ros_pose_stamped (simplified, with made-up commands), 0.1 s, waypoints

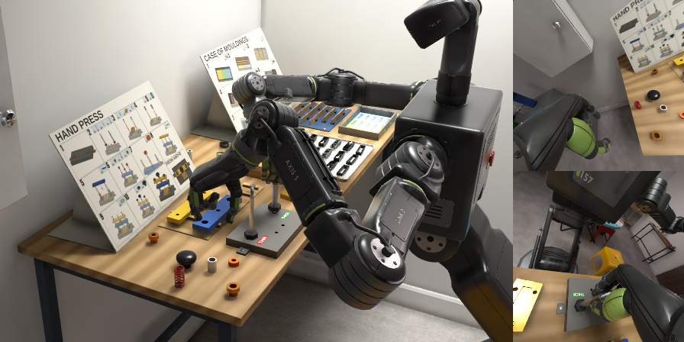R 398 11 120, 0 -1 -100, -86 51 0, 6, tips 15 36 124, 21 56 126, 4 57 125, -12 51 122, -28 53 109. L 343 420 231, 0 -1 -100, -94 -34 0, 26, tips 15 -18 124, 15 -75 125, 6 -43 74, -10 -40 66, -22 -39 60. Base. Camera -176 1340 828, 39 -81 -43, -90 -44 2
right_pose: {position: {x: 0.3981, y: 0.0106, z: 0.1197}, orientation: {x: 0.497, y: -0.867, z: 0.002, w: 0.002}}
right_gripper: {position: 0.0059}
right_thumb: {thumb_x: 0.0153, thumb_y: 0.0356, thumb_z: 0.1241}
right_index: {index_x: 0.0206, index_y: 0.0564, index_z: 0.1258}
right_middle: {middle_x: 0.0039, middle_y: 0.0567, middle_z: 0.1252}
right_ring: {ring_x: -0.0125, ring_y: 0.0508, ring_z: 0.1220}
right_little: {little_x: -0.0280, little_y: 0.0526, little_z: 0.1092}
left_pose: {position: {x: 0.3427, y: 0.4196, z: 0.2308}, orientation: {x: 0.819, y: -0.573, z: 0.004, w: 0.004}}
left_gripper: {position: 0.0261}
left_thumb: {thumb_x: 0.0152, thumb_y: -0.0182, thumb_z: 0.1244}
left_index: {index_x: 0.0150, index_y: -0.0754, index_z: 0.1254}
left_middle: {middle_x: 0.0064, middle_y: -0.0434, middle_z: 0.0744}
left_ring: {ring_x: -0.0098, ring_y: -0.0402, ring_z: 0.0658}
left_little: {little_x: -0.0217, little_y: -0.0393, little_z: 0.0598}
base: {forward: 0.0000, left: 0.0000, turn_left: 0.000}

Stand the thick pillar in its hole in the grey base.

right_pose: {position: {x: 0.3980, y: 0.0107, z: 0.1151}, orientation: {x: 0.494, y: -0.870, z: 0.002, w: 0.002}}
right_gripper: {position: 0.0000}
right_thumb: {thumb_x: 0.0161, thumb_y: 0.0454, thumb_z: 0.1212}
right_index: {index_x: 0.0201, index_y: 0.0494, index_z: 0.1235}
right_middle: {middle_x: 0.0038, middle_y: 0.0531, middle_z: 0.1235}
right_ring: {ring_x: -0.0125, ring_y: 0.0510, ring_z: 0.1220}
right_little: {little_x: -0.0279, little_y: 0.0526, little_z: 0.1092}
left_pose: {position: {x: 0.3427, y: 0.4192, z: 0.2310}, orientation: {x: 0.819, y: -0.573, z: 0.003, w: 0.001}}
left_gripper: {position: 0.0260}
left_thumb: {thumb_x: 0.0150, thumb_y: -0.0176, thumb_z: 0.1246}
left_index: {index_x: 0.0151, index_y: -0.0758, index_z: 0.1253}
left_middle: {middle_x: 0.0064, middle_y: -0.0434, middle_z: 0.0745}
left_ring: {ring_x: -0.0099, ring_y: -0.0401, ring_z: 0.0657}
left_little: {little_x: -0.0215, little_y: -0.0393, little_z: 0.0599}
base: {forward: -0.0002, left: -0.0005, turn_left: 0.000}
